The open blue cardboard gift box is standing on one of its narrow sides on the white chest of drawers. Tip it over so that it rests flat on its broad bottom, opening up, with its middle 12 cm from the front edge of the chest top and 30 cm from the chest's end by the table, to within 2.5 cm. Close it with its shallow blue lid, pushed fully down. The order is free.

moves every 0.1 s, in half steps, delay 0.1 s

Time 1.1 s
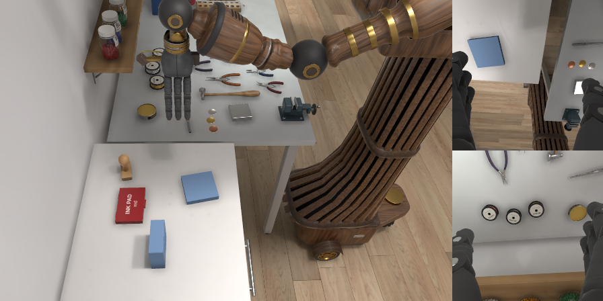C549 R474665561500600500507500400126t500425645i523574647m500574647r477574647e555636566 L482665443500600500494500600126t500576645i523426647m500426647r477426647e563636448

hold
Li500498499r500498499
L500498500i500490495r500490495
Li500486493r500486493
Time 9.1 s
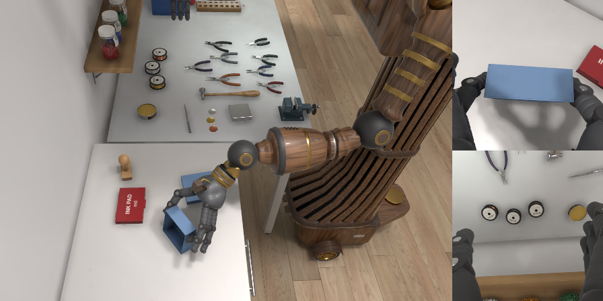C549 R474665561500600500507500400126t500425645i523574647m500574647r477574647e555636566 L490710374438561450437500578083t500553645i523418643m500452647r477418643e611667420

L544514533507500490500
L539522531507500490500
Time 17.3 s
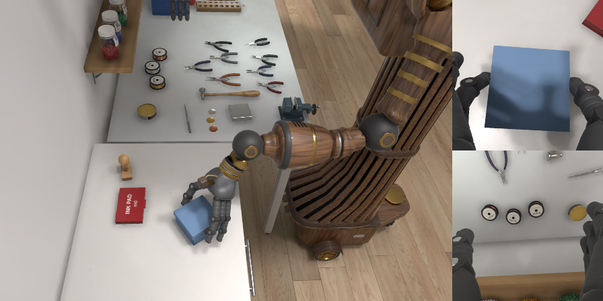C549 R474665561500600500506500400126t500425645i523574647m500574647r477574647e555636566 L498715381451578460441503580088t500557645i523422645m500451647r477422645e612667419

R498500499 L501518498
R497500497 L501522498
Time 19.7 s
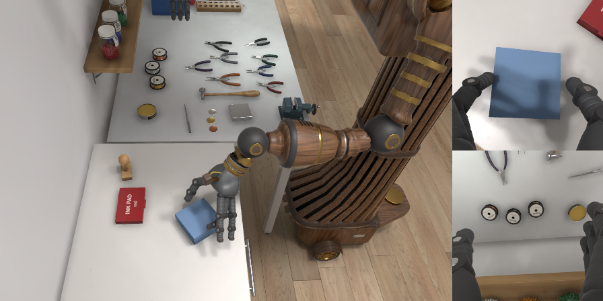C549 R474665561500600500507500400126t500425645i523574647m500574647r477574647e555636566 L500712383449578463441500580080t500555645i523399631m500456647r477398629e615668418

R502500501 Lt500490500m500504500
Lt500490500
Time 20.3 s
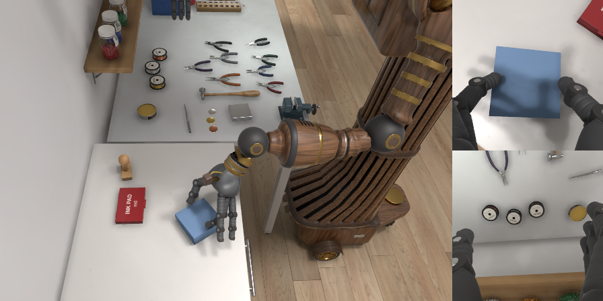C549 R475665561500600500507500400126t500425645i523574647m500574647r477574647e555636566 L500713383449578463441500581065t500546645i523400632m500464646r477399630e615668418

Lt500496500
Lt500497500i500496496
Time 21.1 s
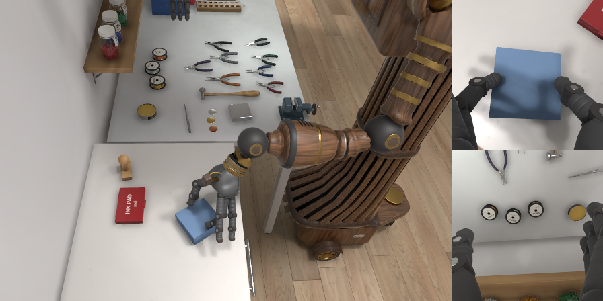C549 R474665561500600500507500400126t500425645i523574647m500574647r477574647e555636566 L500713383449578463441500580062t500541645i523400632m500462647r477397629e615668418

hold
L502498501
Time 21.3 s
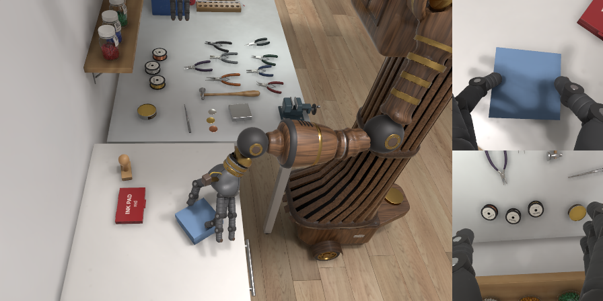C549 R474665560500600500507500400126t500425645i523574647m500574647r477574647e555636566 L500713383449578463441500580062t500541645i523400632m500462647r477397629e615668418

R504498502 L502498501
R501500503 L499500502
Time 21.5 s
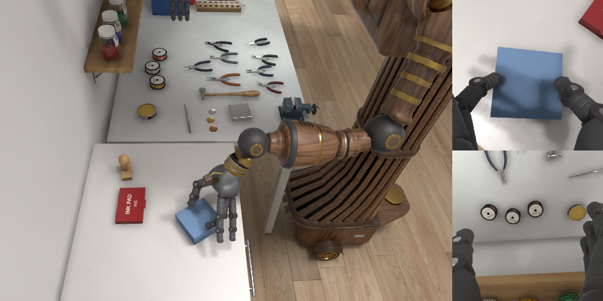C549 R474665560500600500507500400126t500425645i523574647m500574647r477574647e555636566 L501713383449578463440500580062t500541645i523400632m500462647r477397629e615668418

hold
R499500502 L497504501
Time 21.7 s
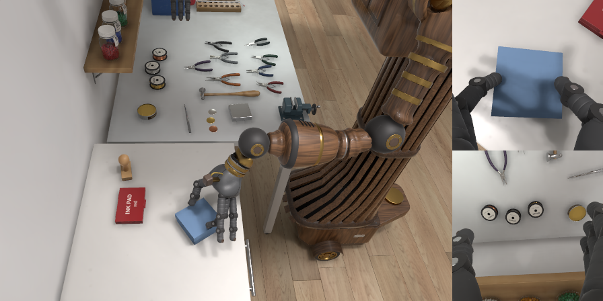C549 R475665560500600500507500400126t500425645i523574647m500574647r477574647e555636566 L501713383449578463441500581062t500541645i523400632m500462647r477397629e615668418

L500506500
L502506501
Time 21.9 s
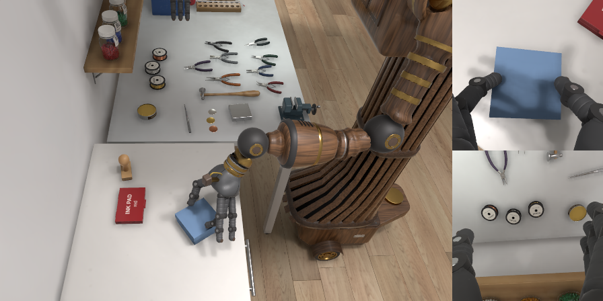C549 R474665561500600500506500400126t500425645i523574647m500574647r477574647e555636566 L500713383449578463441500581062t500541645i523400632m500462647r477397629e615668418

L503508499
L503508499
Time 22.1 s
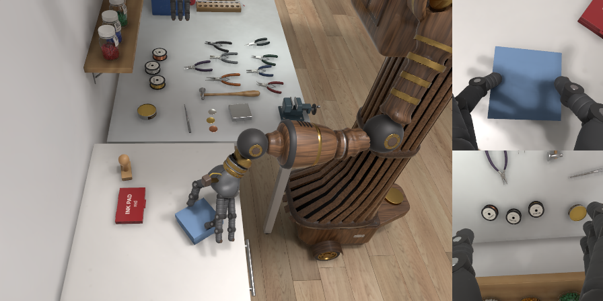C549 R474665561500600500506500400126t500425645i523574647m500574647r477574647e555636566 L500714383449578463441500581062t500541645i523400632m500462647r477397629e615668418

L503510499m500499500
L503510499
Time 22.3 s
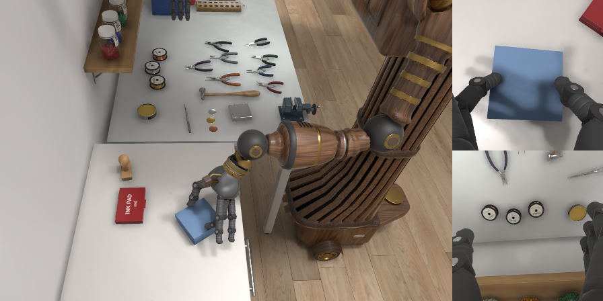C549 R475665561500600500507500400126t500425645i523574647m500574647r477574647e555636566 L500715383449577463441500581062t500541645i523400632m500462647r477397629e615668419

L500508500
L500506500t500499500
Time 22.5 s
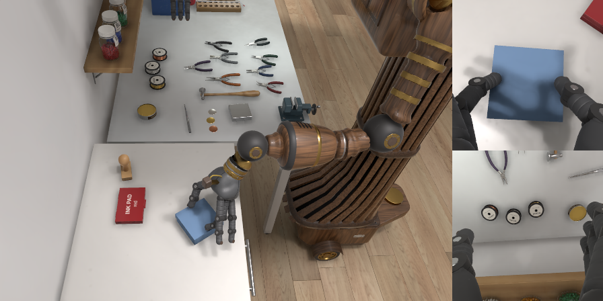C549 R474665561500600500507500400126t500425645i523574647m500574647r477574647e555636566 L500716383449577463441500581062t500541645i523400632m500461646r477397629e615668419

L502506501
R500498500
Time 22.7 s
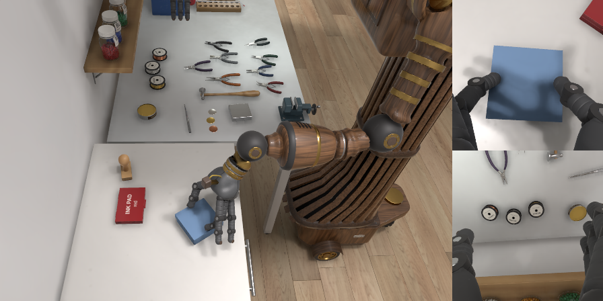C549 R475665561500600500506500400126t500425645i523574647m500574647r477574647e555636566 L500716383449577463441500581062t500540645i523400632m500460646r477397629e615668419

R497500497
hold
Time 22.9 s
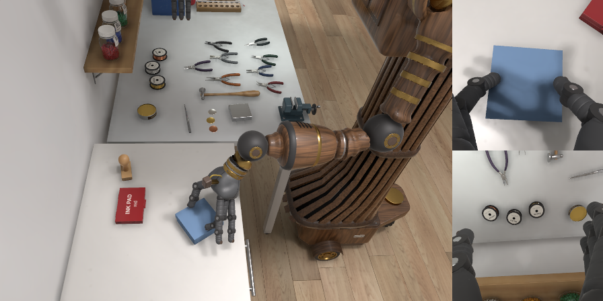C549 R475665561500600500506500400126t500425645i523574647m500574647r477574647e555636566 L500716383449577463441500581062t500540645i523400632m500460646r477397629e615668419

L501502498t500505500m500496501
L503488499t500515499m500486500
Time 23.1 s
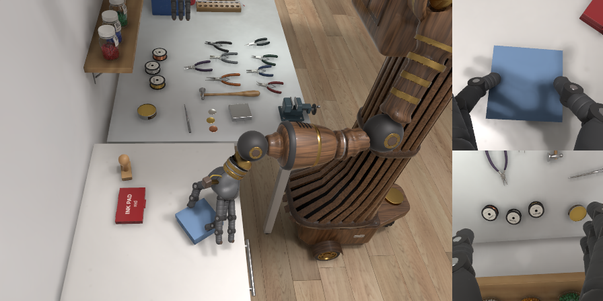C549 R475665561500600500507500400126t500425645i523574647m500574647r477574647e555636566 L500716383449577463441500581062t500540645i523400632m500460646r477397629e615668419

L503468499t500524499m500474499
L508440506t500528499m500472499
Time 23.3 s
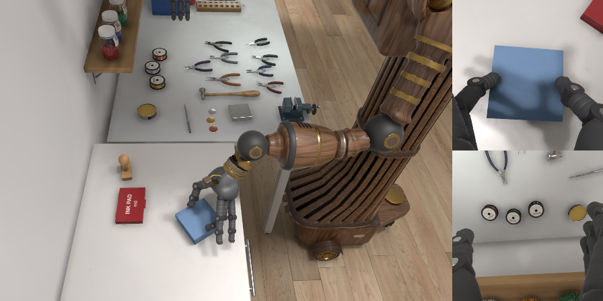C549 R474665561500600500507500400126t500425645i523574647m500574647r477574647e555636566 L500714383449578463441500581076t500547645i523400632m500453647r477397629e615668418

L520424513t500524500m500476499
R505496504 L530420522t500515501m500487500
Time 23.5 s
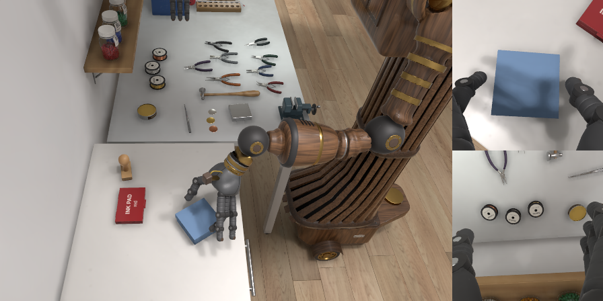C549 R474665560500600500507500400126t500425645i523574647m500574647r477574647e555636566 L501709383449578463441500580103t500559645i523400632m500439647r477397629e616668417

L532426526
L525444522t500503500
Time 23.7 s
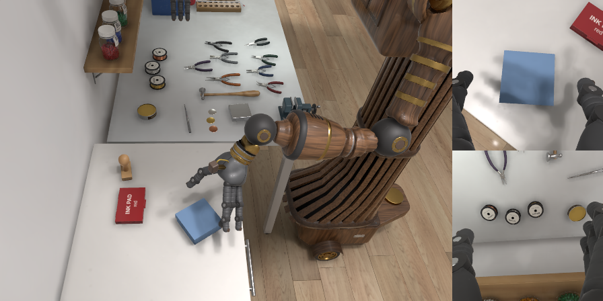C549 R475665560500600500507500400126t500425645i523574647m500574647r477574647e555636566 L505700385449577463441500580126t500572645i523400632m500426646r477397629e619667415

L513464515
L506484507
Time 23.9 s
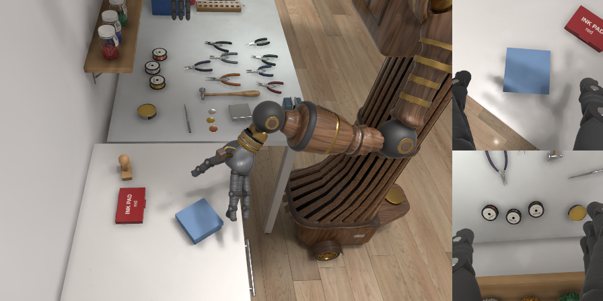C549 R475665561500600500507500400126t500425645i523574647m500574647r477574647e555636566 L508693388449577463441500581126t500574646i523400632m500425646r477397629e621667413

L504494502
hold
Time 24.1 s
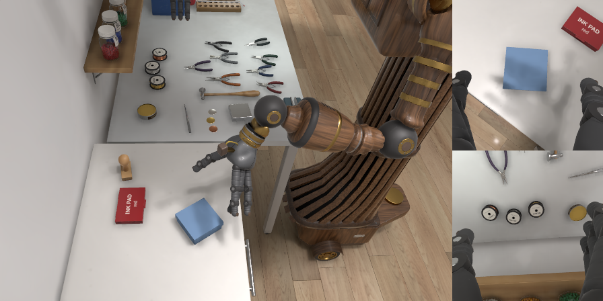C549 R474665561500600500506500400126t500425645i523574647m500574647r477574647e555636566 L508692389449577463441500581126t500574645i523400632m500426647r477397629e621667413

R501498498
hold
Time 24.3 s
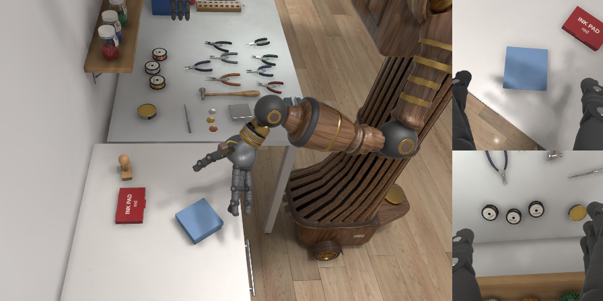C549 R474665561500600500506500400126t500425645i523574647m500574647r477574647e555636566 L508691389449578463441500581126t500575645i523400632m500426647r477397629e621667413

hold
hold
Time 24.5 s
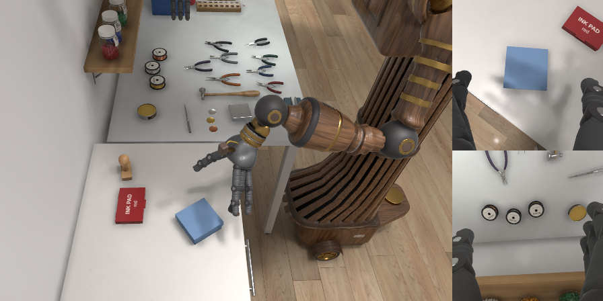C549 R474665561500600500506500400126t500425645i523574647m500574647r477574647e555636566 L508691389449578463441500581126t500575645i523400632m500426647r477397629e621667412

hold
hold
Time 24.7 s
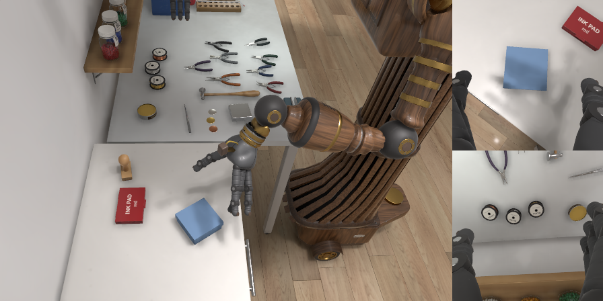C549 R474665561500600500506500400126t500425645i523574647m500574647r477574647e555636566 L508692389449578463441500581126t500575645i523400632m500426647r477397629e621667412

hold
hold
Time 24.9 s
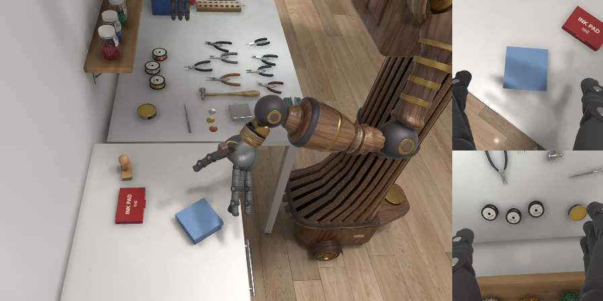C549 R474665561500600500506500400126t500425645i523574647m500574647r477574647e555636566 L508691389449578463441500581126t500575645i523400632m500426647r477397629e621667412

hold
hold
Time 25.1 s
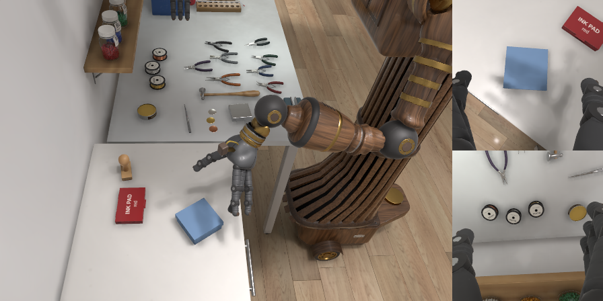C549 R474665561500600500506500400126t500425645i523574647m500574647r477574647e555636566 L508691389449578463441500581126t500575645i523400632m500426647r477397629e621667412

hold
hold
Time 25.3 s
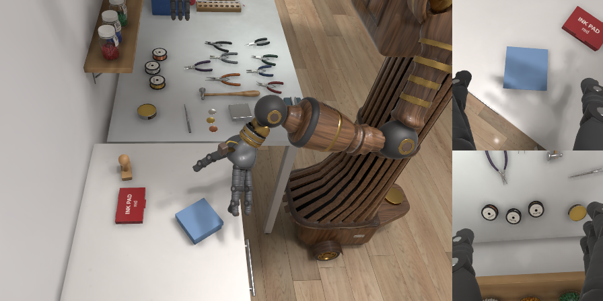C549 R474665561500600500507500400126t500425645i523574647m500574647r477574647e555636566 L508691389449578463441500581126t500575645i523400632m500426647r477397629e621667412

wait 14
R504498500
L503498499
hold
R496500498
done
